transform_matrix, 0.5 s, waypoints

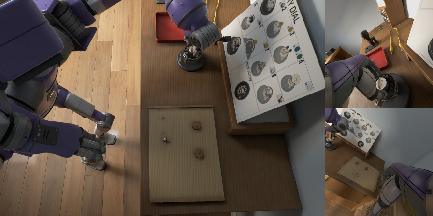R 311 -182 1202, 0 0 -100, 97 25 0, 96, tips 15 -12 123, 21 106 124, 4 106 125, -13 107 122. L 487 374 950, 0 0 -100, 49 -87 0, 42, tips 15 -18 125, 23 -75 125, 6 -75 125, -10 -40 65. Base. Camera 531 -255 1732, -10 39 -92, 95 30 2
right matrix: -0.252 0.968 -0.003 0.311 0.968 0.252 0.002 -0.182 0.002 -0.002 -1.000 1.202; gripper: 0.096; thumb: 0.015 -0.012 0.123; index: 0.021 0.106 0.124; middle: 0.004 0.106 0.125; ring: -0.013 0.107 0.122
left matrix: 0.872 0.490 0.001 0.487 0.490 -0.872 0.000 0.374 0.001 0.000 -1.000 0.950; gripper: 0.042; thumb: 0.015 -0.018 0.125; index: 0.023 -0.075 0.125; middle: 0.006 -0.075 0.125; ring: -0.010 -0.040 0.065
base: 0.000 0.000 0.000

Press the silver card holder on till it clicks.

right matrix: -0.252 0.968 -0.002 0.311 0.968 0.252 0.002 -0.182 0.002 -0.002 -1.000 1.202
left matrix: 0.872 0.490 0.002 0.487 0.490 -0.872 0.000 0.374 0.002 0.001 -1.000 0.974; ring: -0.010 -0.040 0.066
